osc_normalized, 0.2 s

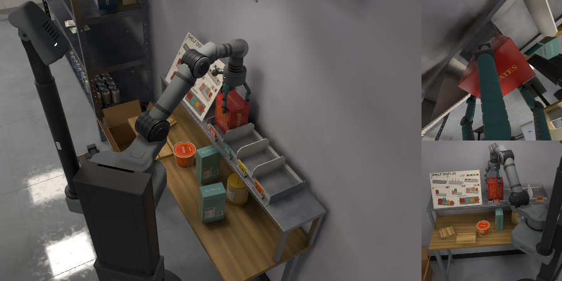R 601 -256 411, 1 1 -100, -75 -67 -2, 116. Base. Camera -815 -454 1512, 72 14 -68, 23 -97 4

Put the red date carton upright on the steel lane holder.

[-0.002, -0.001, -0.062, 0.000, 0.000, 0.000, -0.76, 0.000, 0.000, 0.000]
